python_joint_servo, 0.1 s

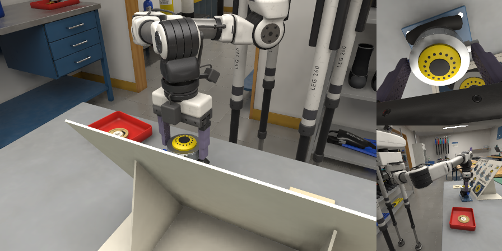R joints 37 95 -79 98 -83 99 -125, 740 116 93, -1 1 -100, -14 99 1, 85. Torso joints 572. Camera 1105 471 462, -62 -58 -53, -67 74 -3
arm.servo_j([0.638, 1.658, -1.383, 1.716, -1.443, 1.734, -2.183])
arm.gripper.move(0.085)
torso.move(0.572)

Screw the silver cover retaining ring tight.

arm.servo_j([0.636, 1.643, -1.370, 1.718, -1.457, 1.747, -2.657])
